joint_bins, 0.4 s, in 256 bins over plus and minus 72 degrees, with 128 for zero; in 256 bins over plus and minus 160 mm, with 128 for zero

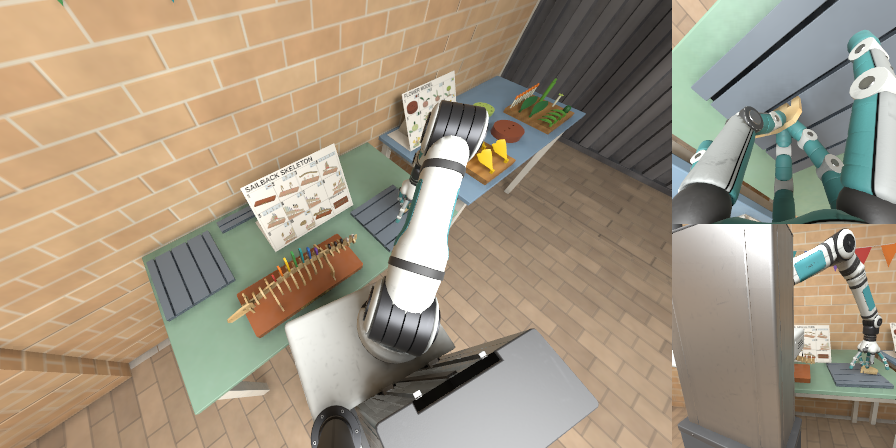R joints 44 52 90 1 37 -59, 481 -404 81, 1 0 -100, 97 25 1, 3, tips 0 -10 146, 93 -30 143, 6 7 147, -5 7 147, -92 -30 143. Torso joints 759. Base. Camera 7 154 913, 51 -23 -83, -41 -91 0

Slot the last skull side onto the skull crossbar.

119 117 141 127 125 116 0 128 128 128 127 128 128 128 129 129 128 128 128 129 128 128 128 128 128 128
